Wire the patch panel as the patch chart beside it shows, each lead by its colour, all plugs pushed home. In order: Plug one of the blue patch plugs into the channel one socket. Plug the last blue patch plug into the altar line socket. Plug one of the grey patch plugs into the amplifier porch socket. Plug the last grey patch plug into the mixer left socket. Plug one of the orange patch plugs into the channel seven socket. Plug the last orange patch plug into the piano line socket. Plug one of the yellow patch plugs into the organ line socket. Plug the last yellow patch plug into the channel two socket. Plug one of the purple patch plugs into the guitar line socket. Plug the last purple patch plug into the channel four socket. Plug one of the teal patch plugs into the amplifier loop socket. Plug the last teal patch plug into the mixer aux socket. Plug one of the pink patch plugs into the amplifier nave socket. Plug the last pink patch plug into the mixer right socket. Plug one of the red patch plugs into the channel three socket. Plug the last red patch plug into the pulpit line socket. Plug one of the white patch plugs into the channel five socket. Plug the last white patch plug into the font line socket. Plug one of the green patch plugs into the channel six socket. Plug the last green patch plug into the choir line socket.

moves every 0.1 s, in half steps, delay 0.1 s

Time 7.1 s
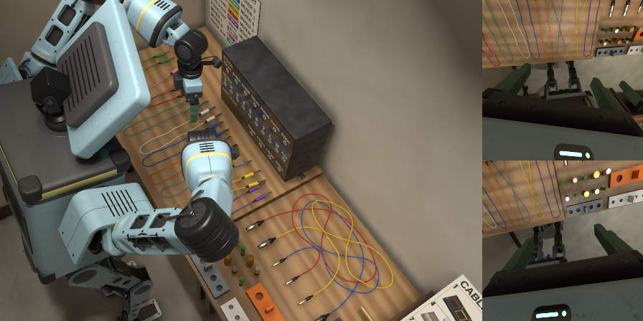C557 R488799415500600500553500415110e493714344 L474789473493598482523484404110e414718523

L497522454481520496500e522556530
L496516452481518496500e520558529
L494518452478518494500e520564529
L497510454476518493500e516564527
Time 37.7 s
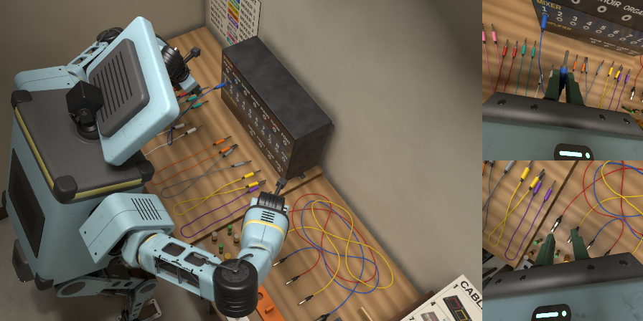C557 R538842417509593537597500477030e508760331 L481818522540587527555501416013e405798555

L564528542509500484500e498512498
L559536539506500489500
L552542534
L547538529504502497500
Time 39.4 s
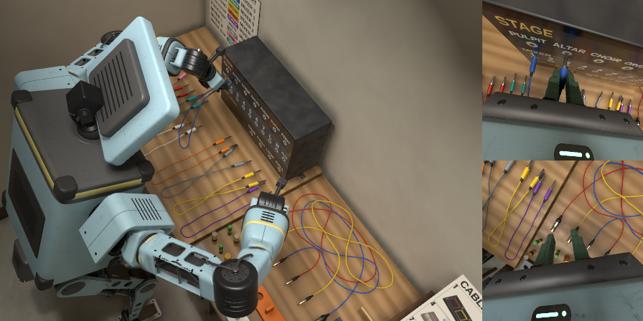C557 R538842417509593537597500477030e508760331 L505830537549582530552500415013e410803552

L526500517
L528500519
L528500519
L522500516e508492498
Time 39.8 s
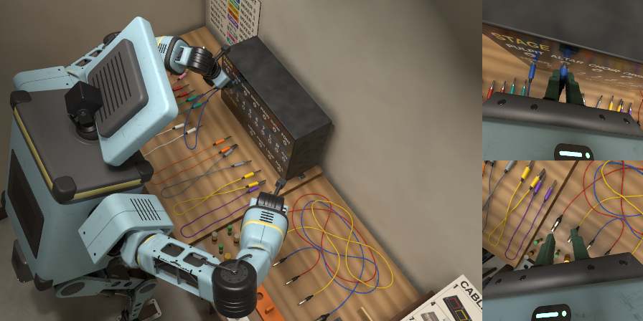C557 R538842417509593537597500477030e508760331 L508829539549582530552500415013e412803551

L517500513
hold
L510500508
L505500505
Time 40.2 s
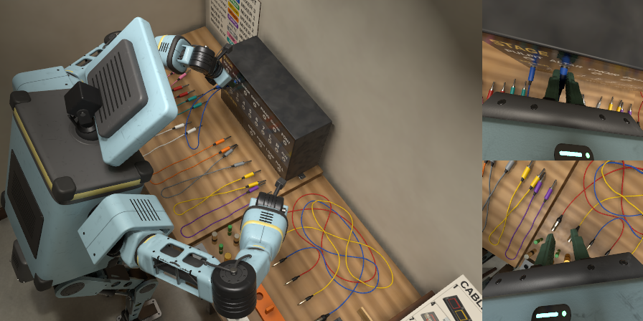C557 R537842417509593537597500477030e508760331 L509829539548583530552501415013e413802551

L503500504
hold
hold
L500500500500500500500
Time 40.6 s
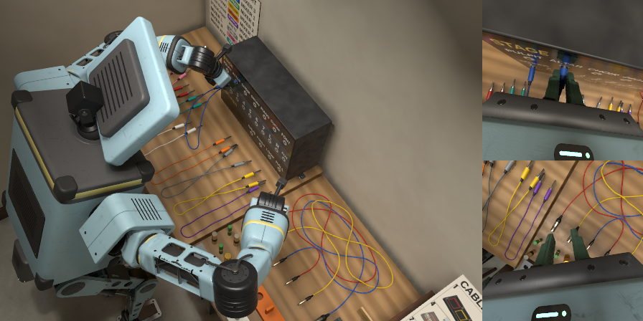C557 R538842417509593537597500477030e508760331 L509830539549582530552500415013e412802551

hold
hold
hold
L500500500500500500517
hold
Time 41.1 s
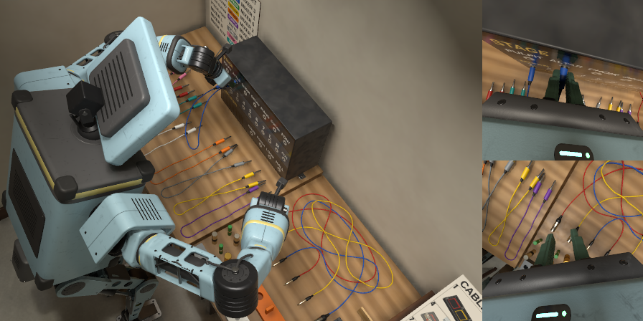C557 R538842417509593537597500477030e508760331 L509830539549582530552500415013e412802551

hold
hold
hold
L491484496502498498500
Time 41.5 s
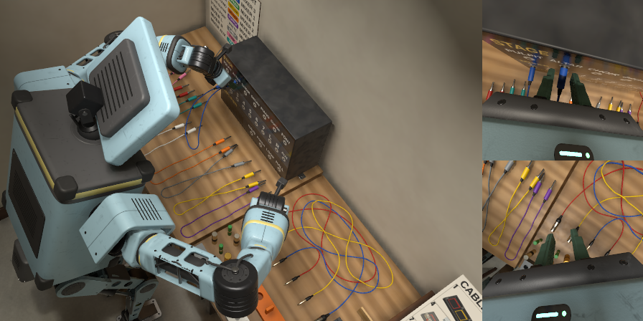C557 R538842417509593537597500477030e508760331 L509830539549582530552500415030e412802551

L481464487
L480470461500502498500
L487496433500506500500
L501534416500506500500
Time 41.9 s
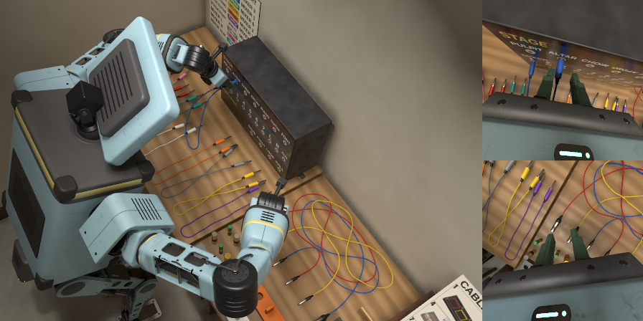C557 R538842417509593537597500477030e508760331 L505825531550581530551500414030e412802551

L514560409500506500500
L520576406500508500500e540536465
L522576408500508500500e541534461
L520576408500508500500
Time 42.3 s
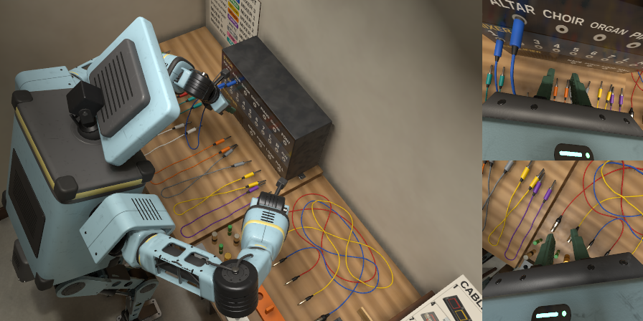C557 R538842417509593536597500477030e508760331 L509840512552581527547500411030e421809544

L520578408500506500500
L521580410500506500500
L522580416500508500500
L522580436e523534454
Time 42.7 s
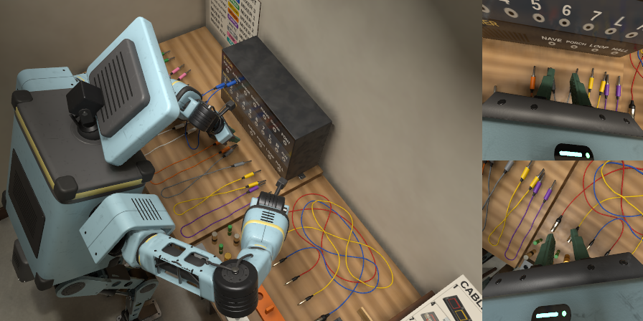C557 R538842417509593536597500477030e508760331 L513854495552581525543500410030e427817536

L519580462500504500500e511530465
L518572486500504498500e502528477
L515564501e497524484
L509540504
